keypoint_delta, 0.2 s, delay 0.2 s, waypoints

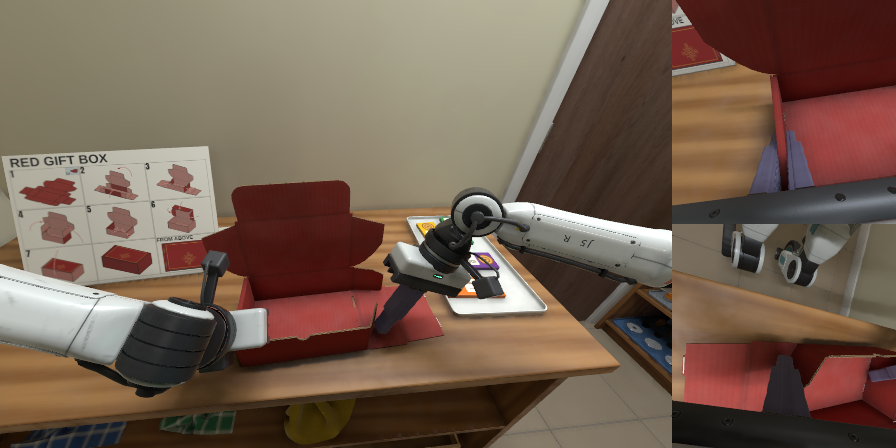R 88 419 274, -42 90 -9, -89 -43 -12, 0. L -170 427 274, -8 81 57, 99 0 13, 9. Base. Camera 451, 0 57 82, 100 0 0

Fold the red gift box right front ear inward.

R439497506515504497514507497 L498503498494500499512500502 B500500500
